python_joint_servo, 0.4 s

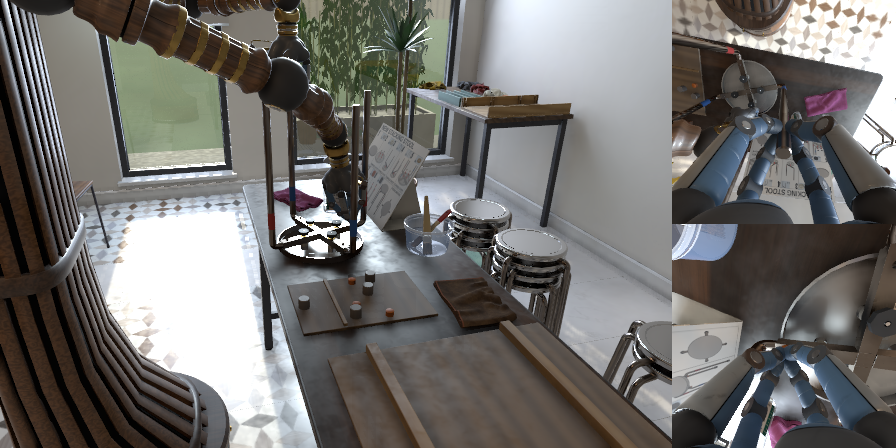R joints -8 65 -103 51 65 -56 -83, 734 195 74, 22 8 -97, -88 45 -17, 0, tips 0 -8 180, 11 0 179, -1 12 179, -11 1 180. L joints 66 85 -90 122 86 -93 21, 570 314 424, 0 0 -100, -82 57 0, 14, tips 0 16 179, 17 0 179, 0 -17 180, -17 0 179. Torso joints 501. Base. Camera 302 -1199 685, 24 88 -40, 96 -26 1
right.servo_j([-0.135, 1.136, -1.795, 0.892, 1.141, -0.972, -1.455])
right.gripper.move(0.000)
right.move_thumb(0.000, -0.008, 0.180)
right.move_index(0.011, 0.000, 0.179)
right.move_middle(-0.001, 0.012, 0.179)
right.move_ring(-0.011, 0.001, 0.180)
left.servo_j([1.145, 1.483, -1.566, 2.123, 1.496, -1.623, 0.366])
left.gripper.move(0.014)
left.move_thumb(0.000, 0.016, 0.179)
left.move_index(0.017, 0.000, 0.179)
left.move_middle(0.000, -0.017, 0.180)
left.move_ring(-0.017, 0.000, 0.179)
torso.move(0.501)
base.move(0.000, 0.000, 0.000)

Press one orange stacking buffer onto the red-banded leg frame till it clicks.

right.servo_j([-0.137, 1.133, -1.791, 0.886, 1.139, -0.971, -1.459])
right.move_thumb(0.000, 0.037, 0.138)
right.move_index(-0.045, 0.000, 0.117)
right.move_middle(0.000, -0.044, 0.118)
right.move_ring(0.046, 0.000, 0.115)
left.servo_j([1.143, 1.485, -1.563, 2.120, 1.501, -1.626, 0.364])
left.gripper.move(0.000)
left.move_thumb(-0.002, 0.000, 0.169)
left.move_index(-0.003, 0.000, 0.167)
left.move_middle(-0.002, 0.006, 0.165)
left.move_ring(0.005, 0.001, 0.166)
torso.move(0.500)
